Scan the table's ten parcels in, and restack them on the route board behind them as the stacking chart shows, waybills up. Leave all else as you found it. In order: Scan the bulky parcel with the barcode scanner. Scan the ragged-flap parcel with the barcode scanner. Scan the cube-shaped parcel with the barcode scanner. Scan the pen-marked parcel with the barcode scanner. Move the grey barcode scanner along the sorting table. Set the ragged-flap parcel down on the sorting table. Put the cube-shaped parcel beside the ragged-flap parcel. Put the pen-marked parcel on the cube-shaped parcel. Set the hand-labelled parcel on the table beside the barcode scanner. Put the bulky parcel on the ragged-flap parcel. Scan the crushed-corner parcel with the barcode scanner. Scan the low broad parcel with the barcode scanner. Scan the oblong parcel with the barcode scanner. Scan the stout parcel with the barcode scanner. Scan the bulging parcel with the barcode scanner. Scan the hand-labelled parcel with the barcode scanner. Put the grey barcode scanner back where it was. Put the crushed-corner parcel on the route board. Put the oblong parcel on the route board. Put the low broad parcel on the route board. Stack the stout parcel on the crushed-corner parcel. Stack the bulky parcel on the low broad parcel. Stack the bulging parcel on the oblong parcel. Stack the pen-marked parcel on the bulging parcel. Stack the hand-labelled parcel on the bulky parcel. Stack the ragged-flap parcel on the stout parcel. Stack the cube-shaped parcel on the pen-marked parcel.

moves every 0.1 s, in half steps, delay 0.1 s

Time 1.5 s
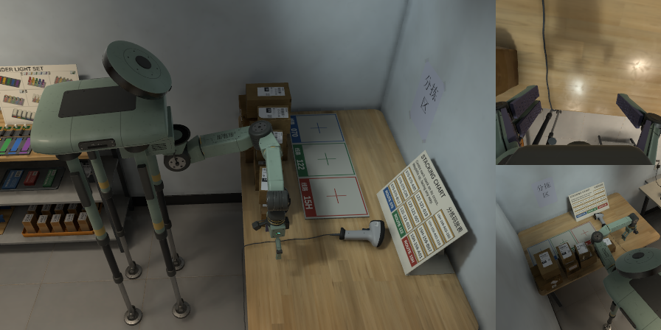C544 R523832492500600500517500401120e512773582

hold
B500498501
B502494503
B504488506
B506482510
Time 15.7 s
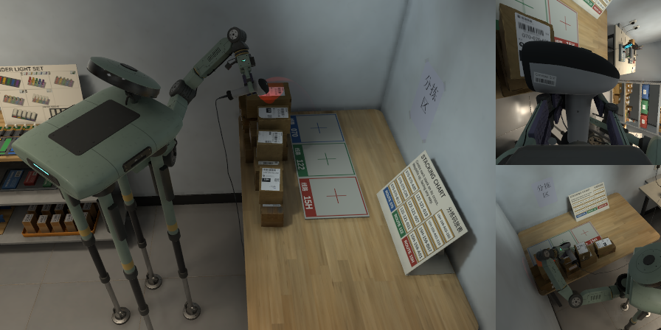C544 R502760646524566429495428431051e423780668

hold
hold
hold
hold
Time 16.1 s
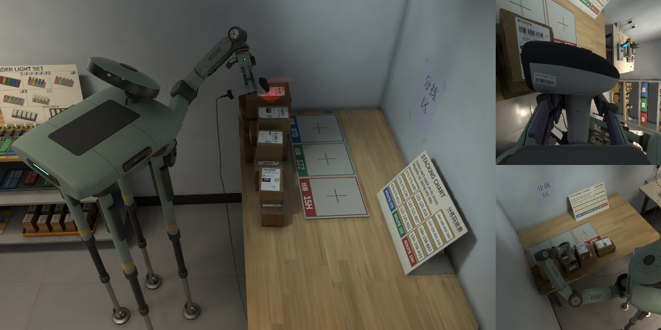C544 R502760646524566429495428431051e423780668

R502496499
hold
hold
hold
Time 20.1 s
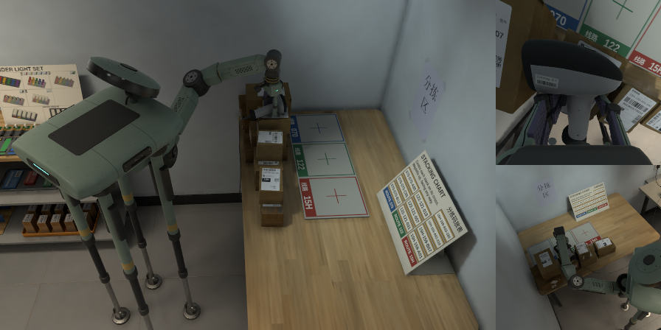C544 R524788648500600500544500410056e441759657

hold
hold
hold
hold
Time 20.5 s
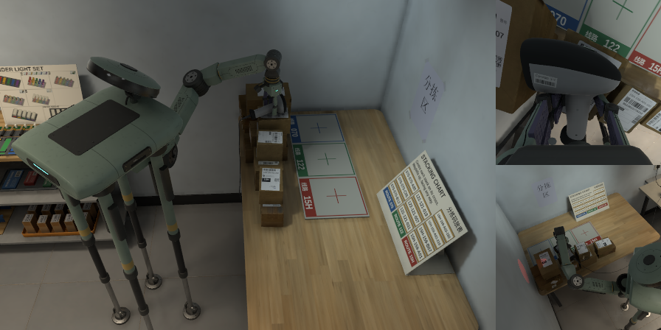C544 R524787648500600500544500410051e441759657

R500500500500500500493
hold
hold
R500474500500500500504
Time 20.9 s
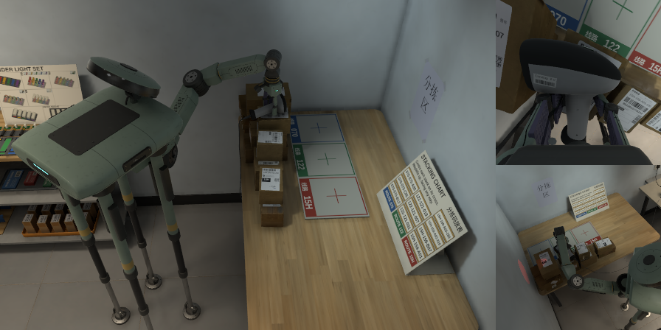C544 R524787648500600500544500410051e441759657

R498448496497500499500
R494440476491504493500
R488448457485508489500
R484460442476510484500
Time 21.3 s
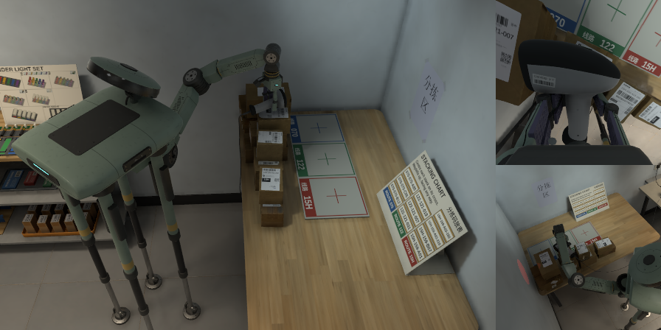C544 R524779646502600497543497410051e441756655

R481470430470512480500
R480476424468512481500e469528524
R480474422466512482500e473530523
R479474426468512481500e475534522
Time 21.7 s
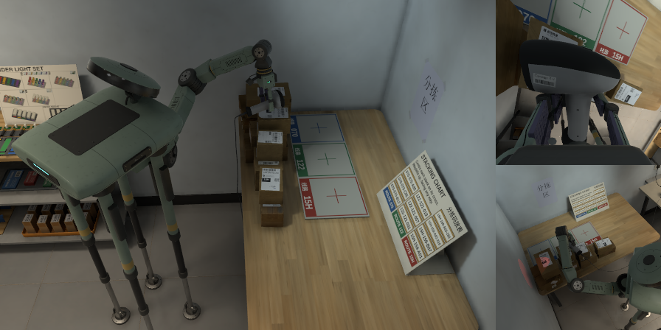C544 R520772632514596478533474409051e435760659

R479474424467512479500
R479474424467512479500
R480474424466514482500
R479474426466514482500
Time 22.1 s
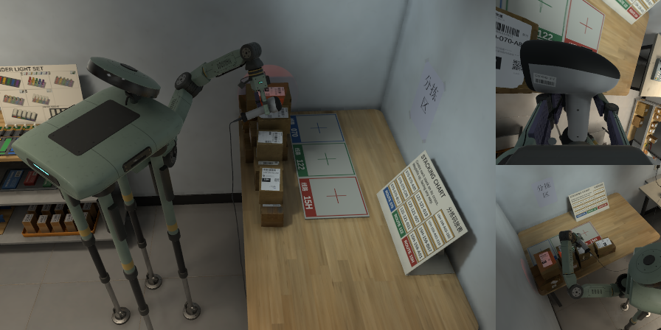C544 R515767615525586455520450416051e430768664

R481476430470512480500
R484478442473508483500
R489484459480506489500
R493492479489504496500
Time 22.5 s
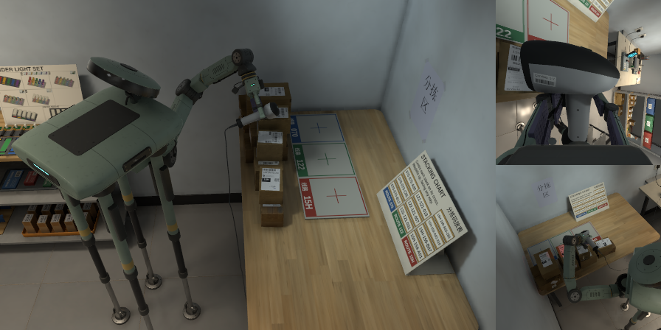C544 R511762601531570435505431428051e429778667

hold
hold
hold
R518494507500502500500
